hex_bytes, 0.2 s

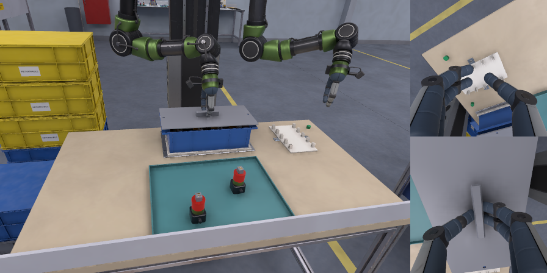R 32 428 890, -2 100 6, -20 -6 98, 8, tips 0 -12 144, 12 12 146, -12 12 146. L 495 371 918, 0 100 0, -35 0 -94, 17, tips 0 18 145, 12 -17 147, -12 -17 146. Base. Camera 561, 3 52 86, 100 -5 0

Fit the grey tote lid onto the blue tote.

7FD7FB834800800800FFF800800800800800800800800800800800800800800800DCC800800800800800800800800800800800800
